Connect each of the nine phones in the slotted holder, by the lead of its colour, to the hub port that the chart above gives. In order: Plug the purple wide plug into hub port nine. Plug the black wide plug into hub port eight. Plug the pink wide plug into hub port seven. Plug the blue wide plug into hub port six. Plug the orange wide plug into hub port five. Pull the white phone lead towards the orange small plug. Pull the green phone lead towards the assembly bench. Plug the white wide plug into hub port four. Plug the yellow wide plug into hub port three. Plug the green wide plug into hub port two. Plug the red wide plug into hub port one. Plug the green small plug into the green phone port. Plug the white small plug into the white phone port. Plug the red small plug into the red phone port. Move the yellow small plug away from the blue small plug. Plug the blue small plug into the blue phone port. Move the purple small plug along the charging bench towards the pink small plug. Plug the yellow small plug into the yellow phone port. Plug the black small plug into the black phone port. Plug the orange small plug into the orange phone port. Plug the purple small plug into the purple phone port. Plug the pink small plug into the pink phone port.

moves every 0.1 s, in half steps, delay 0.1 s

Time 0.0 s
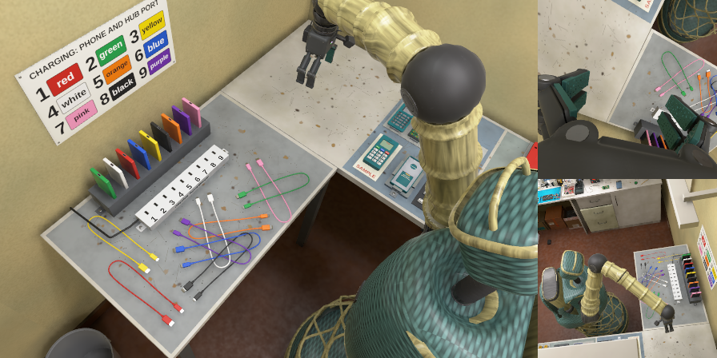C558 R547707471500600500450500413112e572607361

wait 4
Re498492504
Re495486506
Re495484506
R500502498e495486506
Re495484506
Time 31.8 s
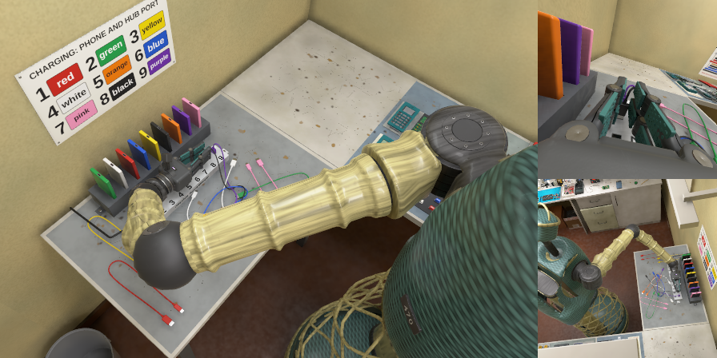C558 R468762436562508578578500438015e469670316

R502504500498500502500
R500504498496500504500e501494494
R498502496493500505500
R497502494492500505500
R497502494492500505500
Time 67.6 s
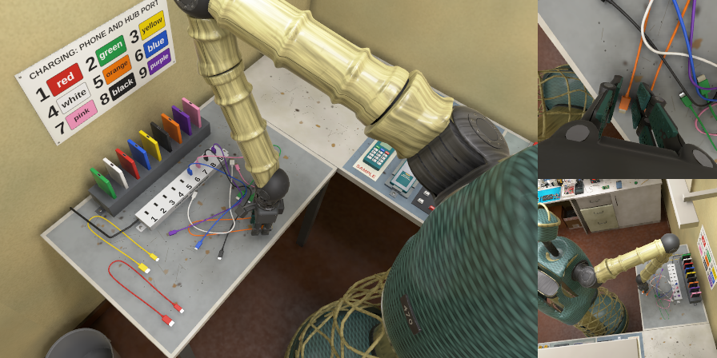C558 R514775382493600499489500599027e479608414

R500512500
R502508498e493508493
R500508498500500500490e495510493
R500508498500500500490
R500508500500500500490
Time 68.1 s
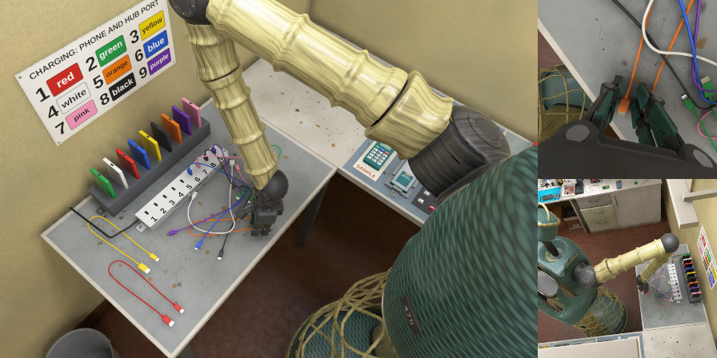C558 R514776382494600500488500599017e478609413

R502506500498500502495
hold
hold
hold
hold
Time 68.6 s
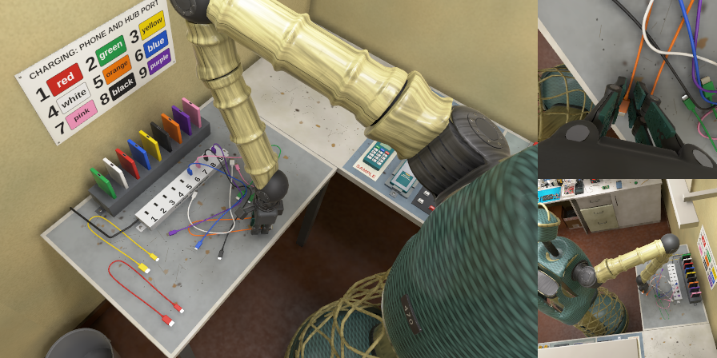C558 R514776382494600499488500599015e478609413

R510504505500500500500
R521500512
R540494524500500496500
R555486533501500490500
R568480544502500480500e504476498
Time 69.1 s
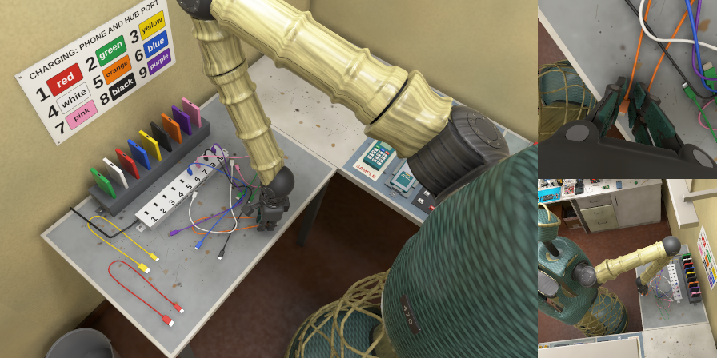C558 R522775387497600499488501599015e481609419

R578476553505500470500e492470473
R577474557507500464500e482470454
R577474561507500462500e477480446
R575470565506500460500e473486437
R572466567506500460500e472492435
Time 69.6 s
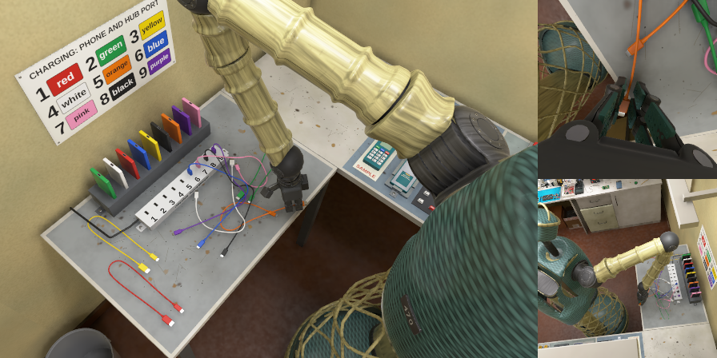C558 R543768402527596502488501599015e478603410

R569458564508500461500e473496437
R567452564507498464500e477496446
R561442562504498474500
R557432561504500482500
R551422555
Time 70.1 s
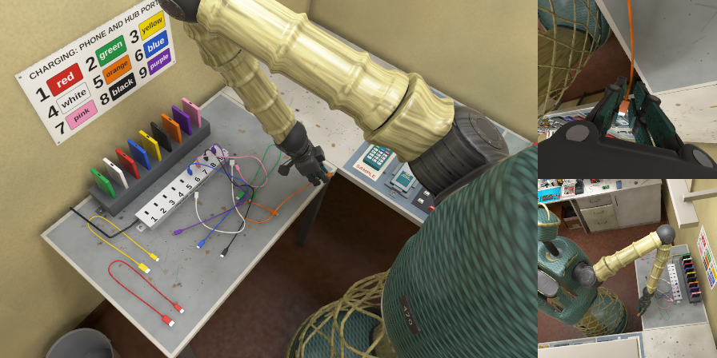C558 R560754419552586505488501599015e477597403

R544412550
R537406541
R529404537
R522414528
R516428520e534430477
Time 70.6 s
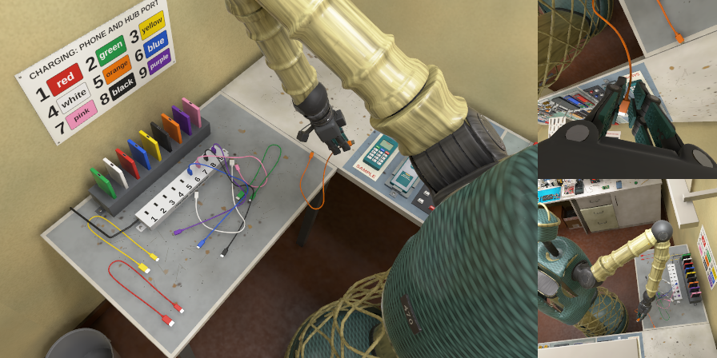C558 R570730430552585505489501599015e489573405

R507448513e524450478
R503468508e514470483
R502484502e503488488
R500494500e499496494
Re498500498
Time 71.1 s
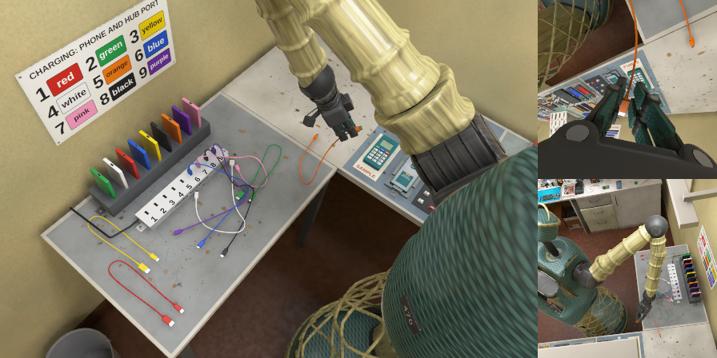C558 R571722432553585506488500599015e493565402

hold
hold
hold
hold
hold
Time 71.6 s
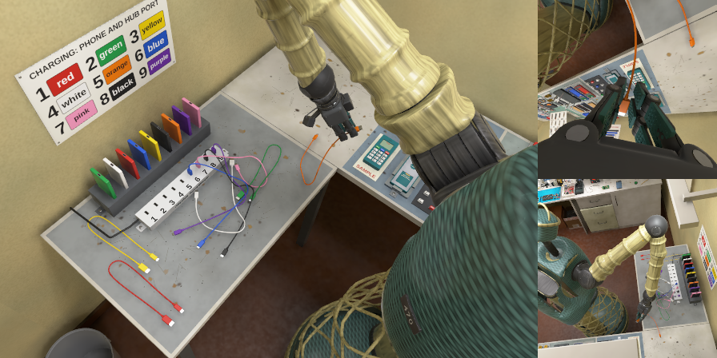C558 R571722432553585506488500599015e493565402

hold
hold
hold
hold
hold
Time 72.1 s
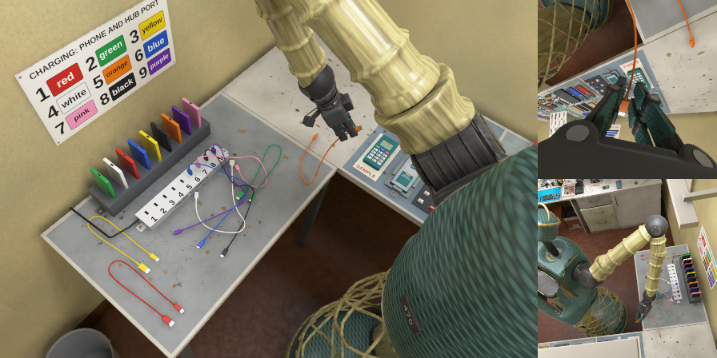C558 R571722432553585506488500599015e493565402

hold
hold
hold
R500498500500500500490
R497492506
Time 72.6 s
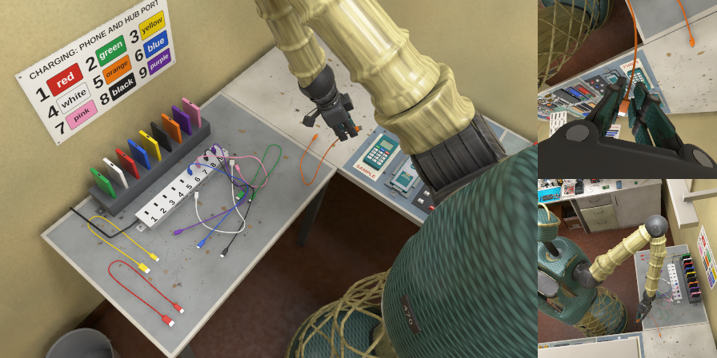C558 R571722432553585506488500599015e493565402

R493484515
R481474532500498498500e517472489
R466468543498492498500e514470481
R444476545495476492500e484492454
R430488538493460485500e454520428
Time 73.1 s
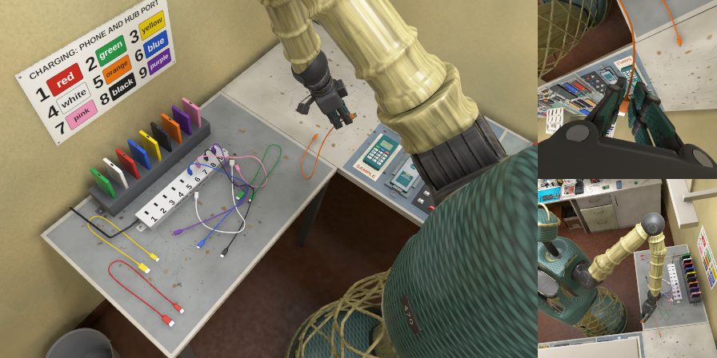C558 R563716441554584508480503598015e495560397

R428500524494450479500e434544410
R435506512492446475500e430556405
R445510507490444473500
R449512504486446473500
R450512502485448471500
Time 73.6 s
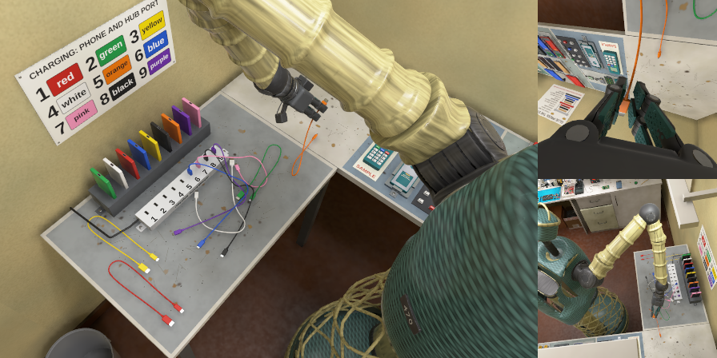C558 R546718446563572530439522576015e477575372

R452510500483450468500
R450510496483452466500
R452510494483454464500e477546440
R452510494481454462500e481544446
R454510494481458460500e484540454
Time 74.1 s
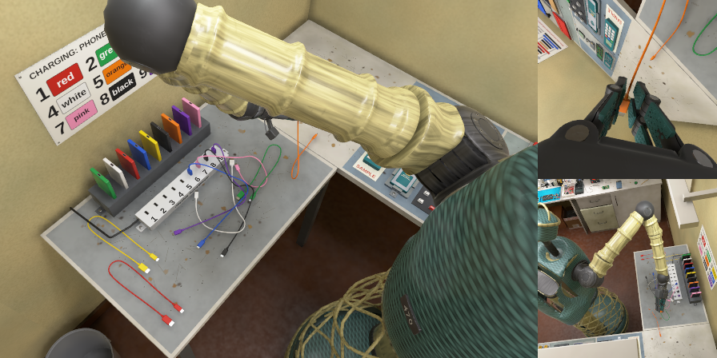C558 R533721445566557548425555537015e469588355

R451510492482460458500
R451510492482462456500
R451508490482464454500
R451510488482466454500
R447510485482466452500
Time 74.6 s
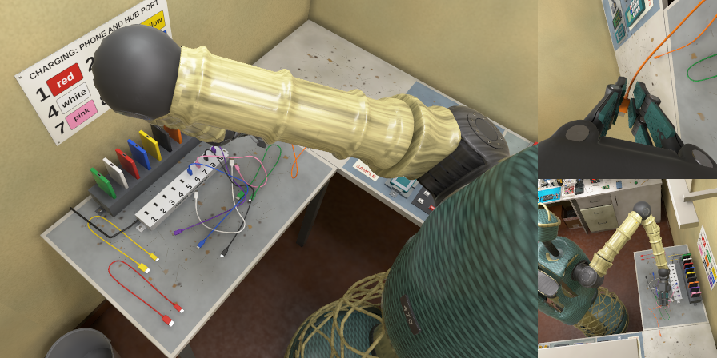C558 R519724443567539563449586500015e466598345

R447510485482468450500e491530487
R445510483480472450500
R445510483480476450500
R443512481479478448500
R442512479477480448500
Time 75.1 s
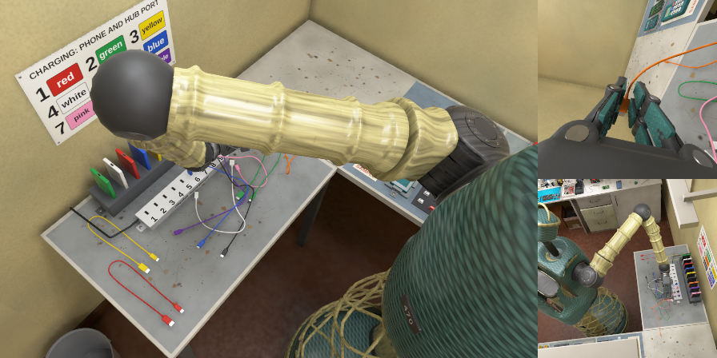C558 R504727439564522574497596474015e464605344

R440512479472482449500e496510524
R440514479470484451500e496510528
R440516479468488451500e497506536
R440520477466490453500e497508538
R438522476464490453500e497510538
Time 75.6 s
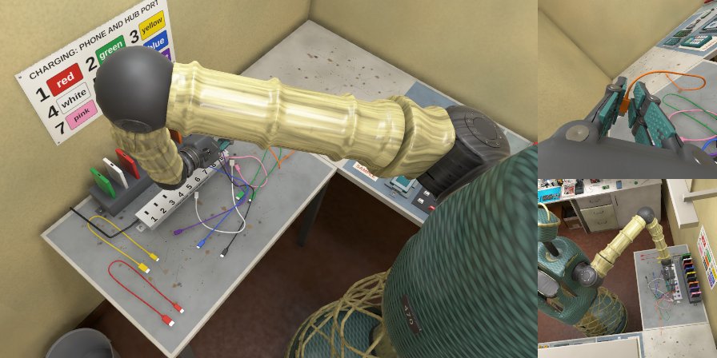C558 R487731433562515577544575450015e463608352

R438524474464490453500e497514538
R438528474464490455500
R436532474464490455500
R432540470466490455500
R429548466468490457500e492556523
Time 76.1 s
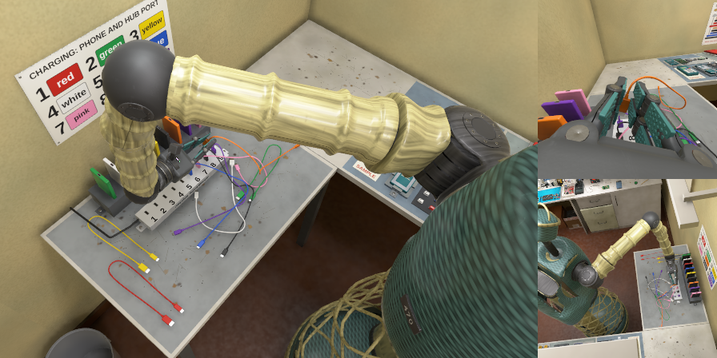C558 R468740426562515577572529437015e462615361

R427560463471492463500
R431568464476494472500
R445570467485496483500
R462564475495496493500
R481550484498498498500
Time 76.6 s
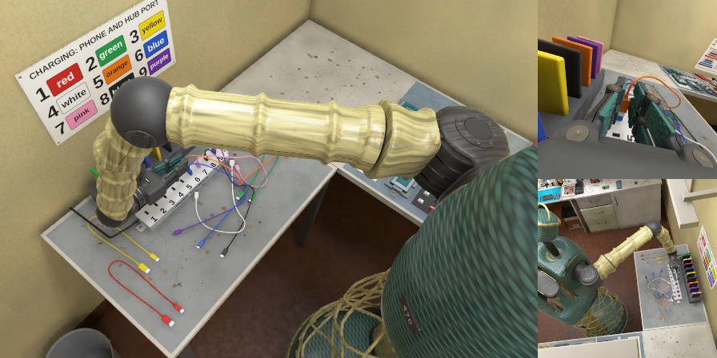C558 R452757417562515577578500437015e460636361

R495530493
R500514498
hold
R500500496
hold
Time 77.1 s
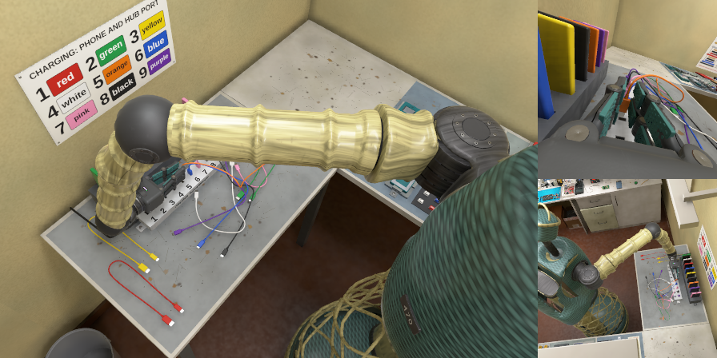C558 R451761416562515577578499438015e460641360

R500498500
hold
hold
hold
hold
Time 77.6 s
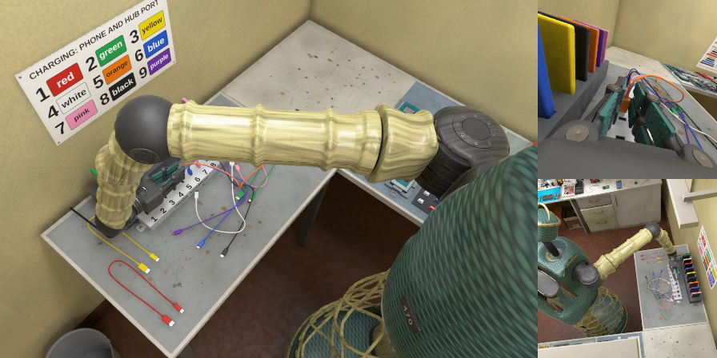C558 R451761416562515577578499438015e460641360

hold
hold
hold
hold
hold
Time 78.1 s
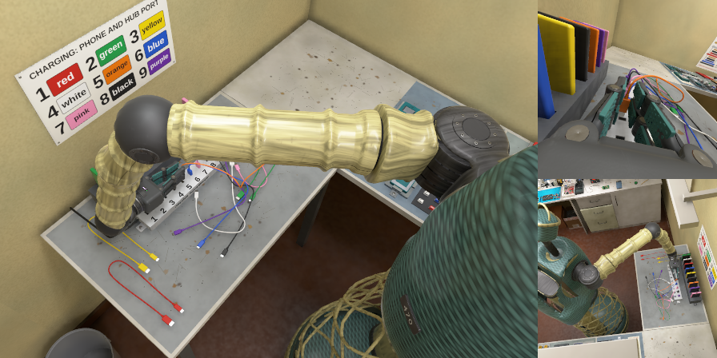C558 R451761416562515577578499438015e460641360

hold
hold
hold
hold
R506504497500500502507
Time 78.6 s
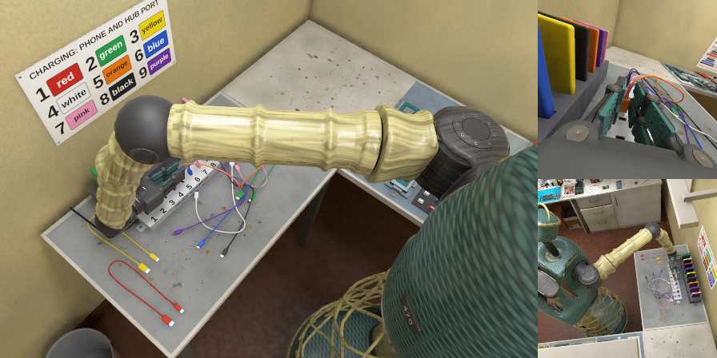C558 R451761416562515577578499438015e460641360

R510508495
R508508497
R504506498e501502506
R502506500
R502506502
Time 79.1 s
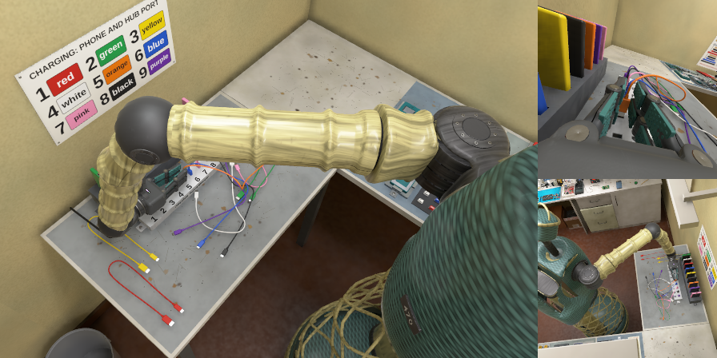C558 R452763416562515577578500438015e460642360

R504506502
R502506500498500500500
R500504496496500502500
R497500492496500504500
R493500489494500503500
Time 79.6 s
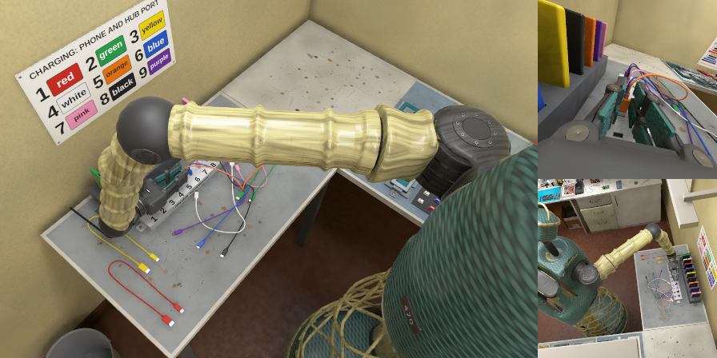C558 R453764416562517577578500438015e460642361

R493500489493500505500
R491500487493500505500
R493500487493498505500
hold
hold
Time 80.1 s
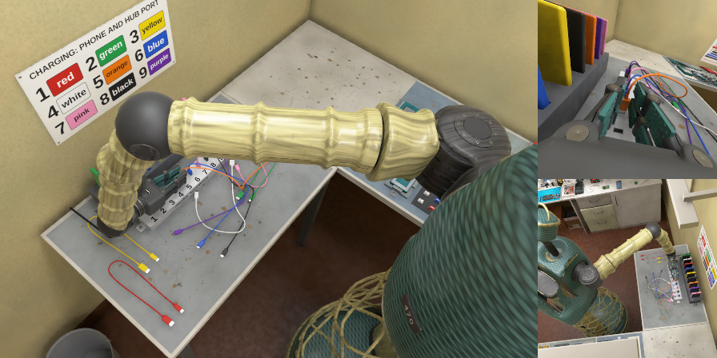C558 R452764415560521577579500438016e460640361

hold
R495500492
R493500491
R495500493
R497500494496502502490
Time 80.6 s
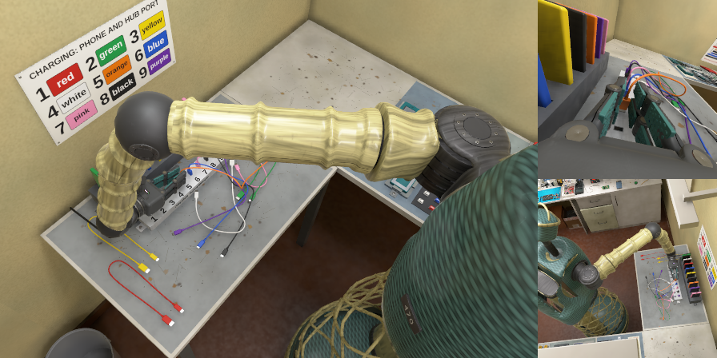C558 R451764414560521577579500438015e460640361

R498500496
R500500498498500502500
hold
R498502498
R498508498
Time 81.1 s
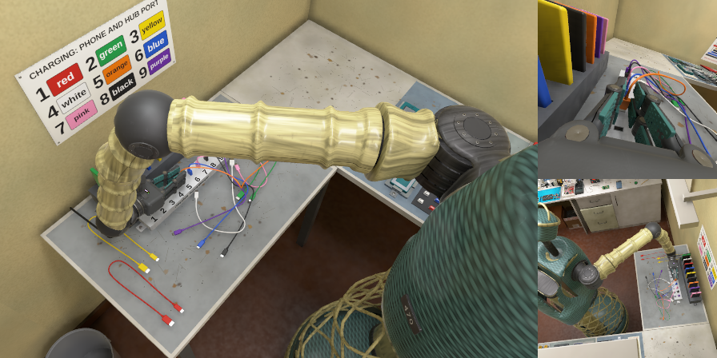C558 R451764414561522576578500438015e460639361

R498516498
R500522498
R500526498
R498522498
R500520498
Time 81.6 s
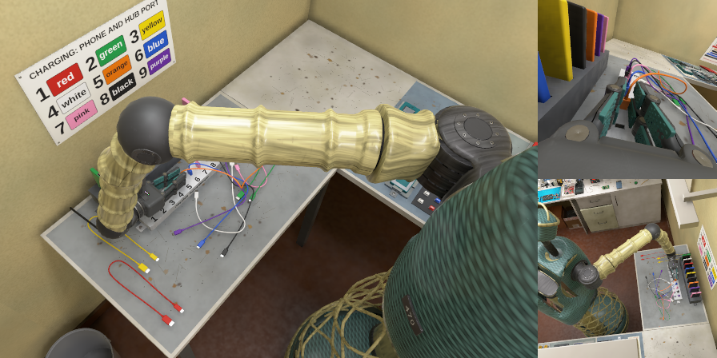C558 R451766414561520577578500438015e460643361

R500514498
R500508498
R500506498
hold
hold
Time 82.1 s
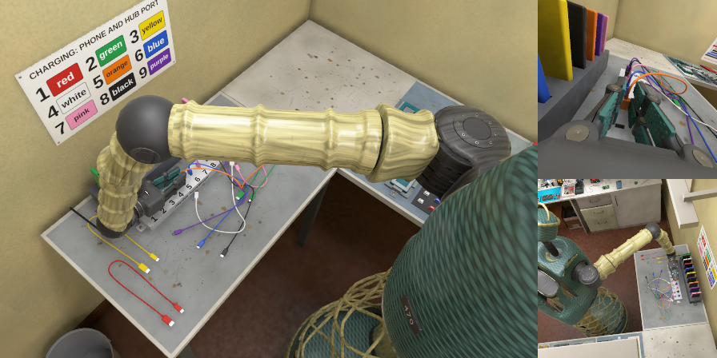C558 R451766414561521576578500438015e460642361

hold
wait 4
R498506498498500502513
hold
hold
hold
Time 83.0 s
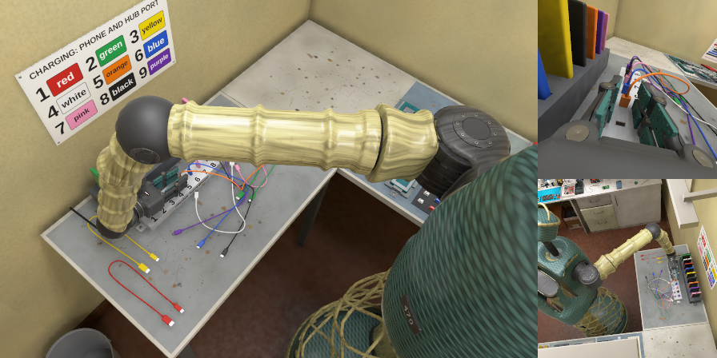C558 R451767414561522576578500438028e460642361

R500496496
R493494487e500498504
R482486476
R475470468
R473444461
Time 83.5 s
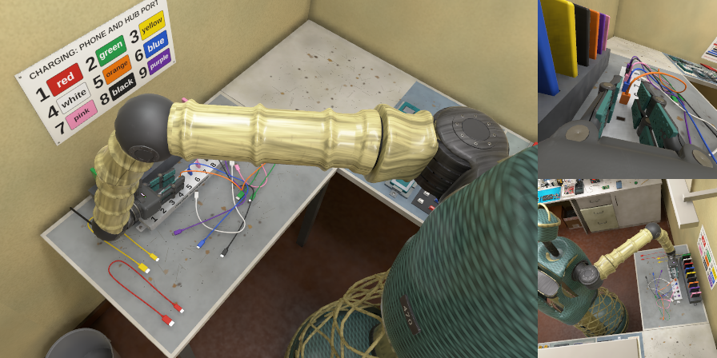C558 R447764410561523576578500438028e460639359

R483416466
R503406470497504506500e506400499
R529424464494510520500e513386515
R548454462489518533500
R557478465482524541500
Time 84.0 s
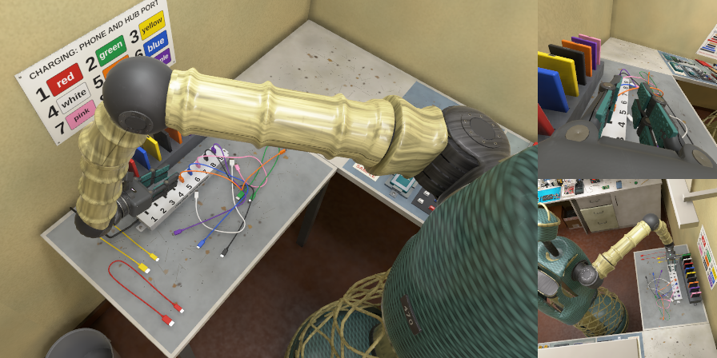C558 R451744400561535571574508433028e462613360

R559492467480530544500
R561500467478534544500
R563502467478536544500
R563504469478536542500e541426582
R565508470476538540500e544436590
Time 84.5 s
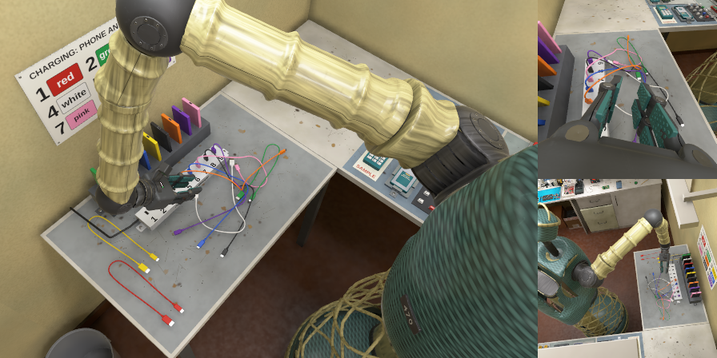C558 R467744391556570544545519413028e472589377

R563510469475540536500e546446590
R563514469473544534524
R561520467473544532500
R561534465477542528500
R559552463482538522500
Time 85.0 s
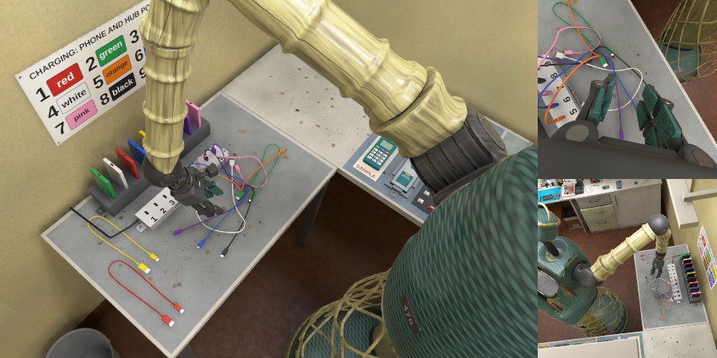C558 R484749382540591507504506400052e482579397

R553564467487528513500
R534570477493514505500
R519562488
R508544495
R502524498
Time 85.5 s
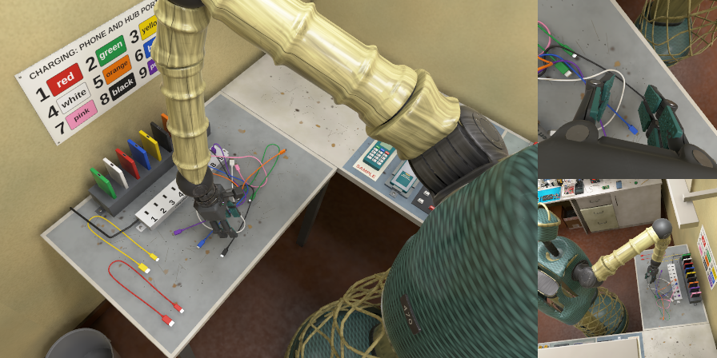C558 R492765377535594497491500400052e476591396

hold
hold
R500500498
hold
R500502500500500500463
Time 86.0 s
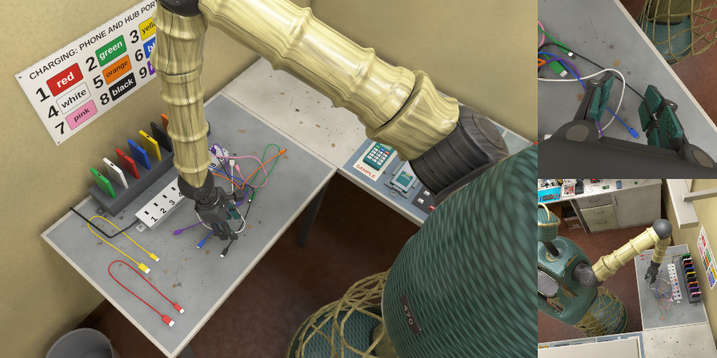C558 R492766377535594497491500400052e475593396

R500504502
R502512502500502500500
R502522502500504500500
R500528502500504500500e493530509
R500530502
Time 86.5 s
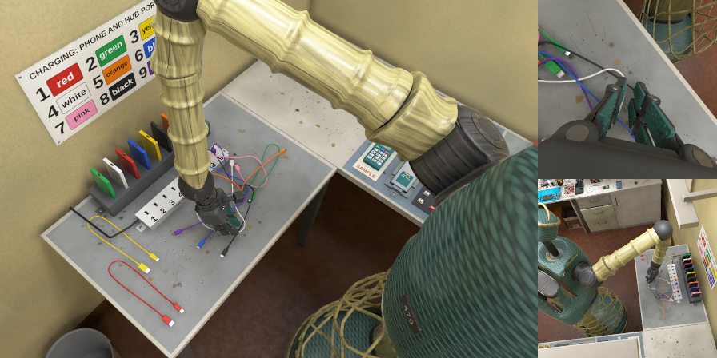C558 R492771377535594496489500401015e474597398

R500526500500502502500
R500520500
R500510498
hold
hold
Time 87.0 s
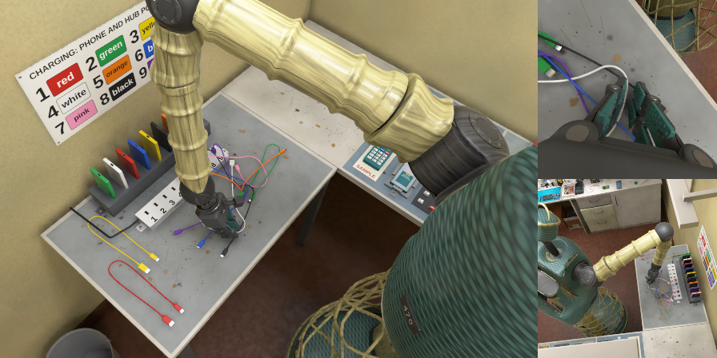C558 R492775378534594496488500401015e473601397

R502500500500500500485
hold
hold
hold
hold
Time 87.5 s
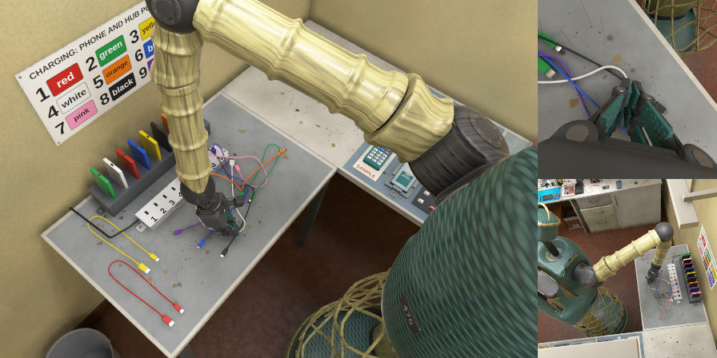C558 R492775378534594496488500401002e473601397

hold
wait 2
R501498492500498500500
R503494484
R505490470500494500500
R506484454500492500500
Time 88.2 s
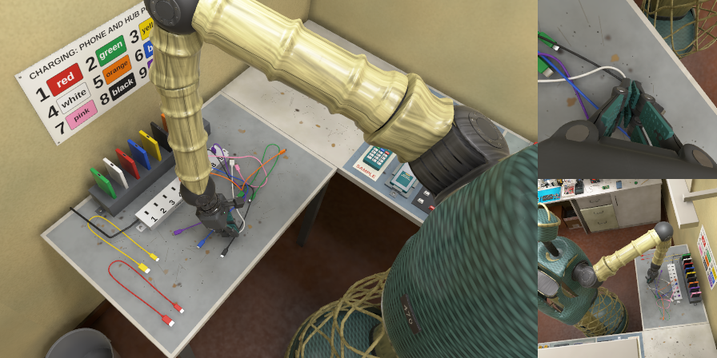C558 R492775375534594496489500401002e472600393

R507480442500490500500
R508476432500488500500
R508472428500488500500
R508470428500488500500
R508470430500488498500e499474440
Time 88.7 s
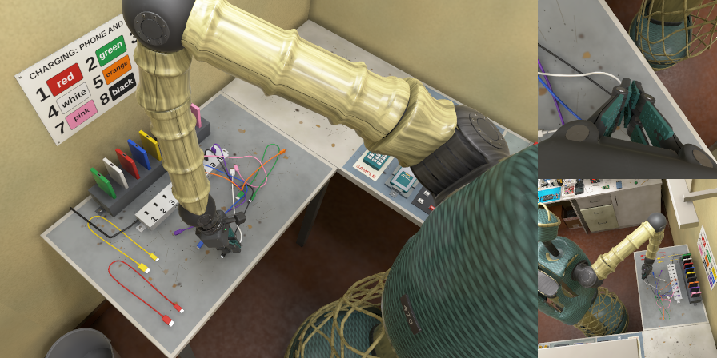C558 R494768359534594500500500400002e469594373

R506468432498488498500e505472448
R506464434498488500500e509468449
R506460434500488500500e511464449
R504458434500488500500e512462453
R503456438500488500500e515462461
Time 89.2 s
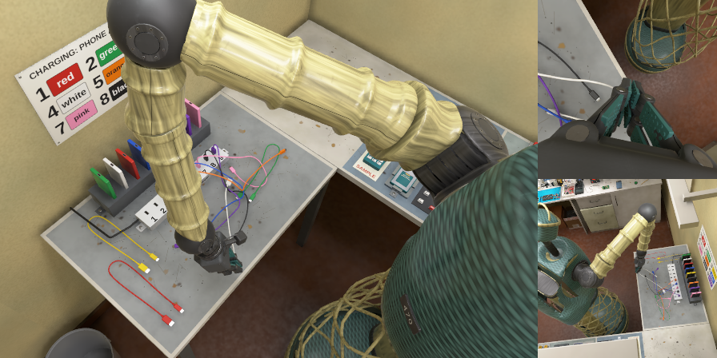C558 R495759341534594504512500401002e471585357

R503452444498490500500
R502448450498490500500
R502452458500492500500
R501458464500492498500
R502470478
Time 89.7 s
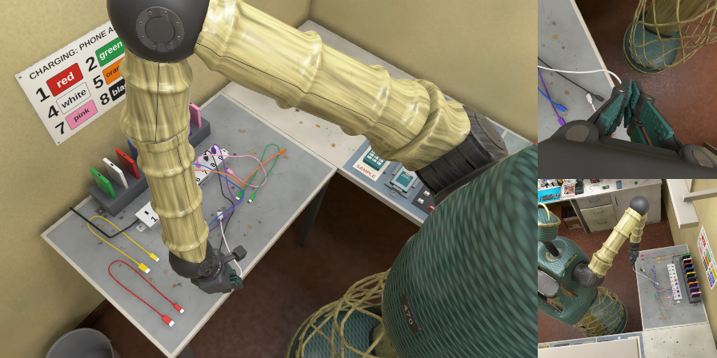C558 R496746327533594507521500402002e476574351

R499482488500498500500
hold
R500498498
hold
hold
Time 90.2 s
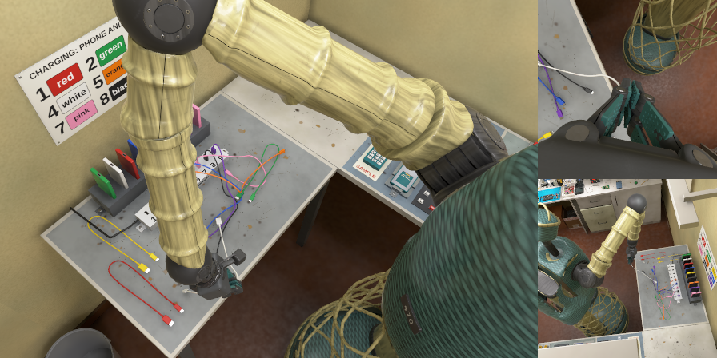C558 R496743324533594508522500403002e478571350

hold
hold
hold
hold
hold
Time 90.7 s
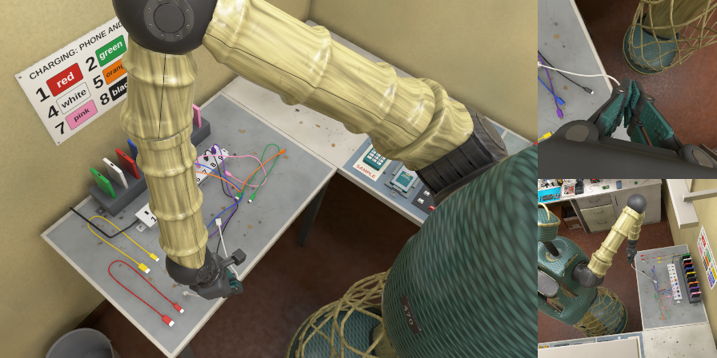C558 R496743325533594508522500403002e478571350

hold
hold
R500492504500494500500
R499482508500486500500
R501468516500474502500
